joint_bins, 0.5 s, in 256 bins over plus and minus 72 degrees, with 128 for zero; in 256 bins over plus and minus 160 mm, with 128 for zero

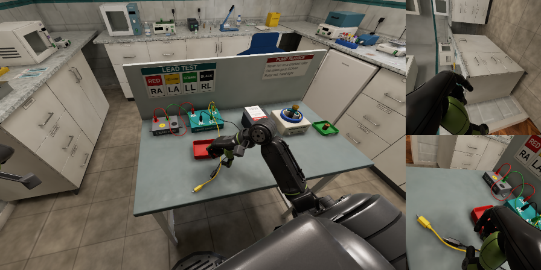R joints 4 30 8 128 54 -94 -1, 382 -232 60, -8 18 -98, 90 44 0, 18, tips 17 23 107, 17 68 108, 6 44 74, -10 40 66, -21 39 59. L joints 79 65 -76 119 -146 86 -159, 516 374 202, 18 68 -71, -97 25 0, 47, tips 15 -4 123, 15 -89 124, 6 -43 74, -10 -40 66, -22 -39 59. Torso joints 446. Base. Camera 95 -34 557, 63 -30 -71, -42 -91 0

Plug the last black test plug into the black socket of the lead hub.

120 124 125 123 124 138 117 36 128 129 128 128 127 128 128 128 128 128 129 128 128 128 128 128 128 128 128 128 128 128 125 128 128 128 128 128 128 128 128 128 128 128 128 128 128 128 128 128 128 128
